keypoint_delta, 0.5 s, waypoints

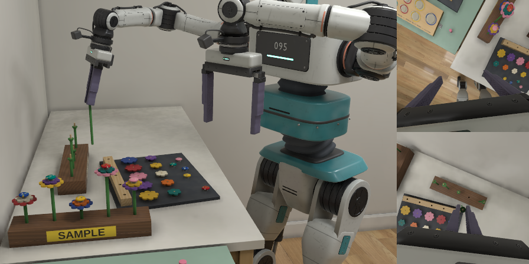R -342 373 1497, -22 97 -11, -43 0 90, 17. L 79 320 1085, 0 100 0, -75 0 66, 128. Camera 602, 0 30 95, 100 -1 0

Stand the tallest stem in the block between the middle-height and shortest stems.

R441514510494500506501499494 L500500500
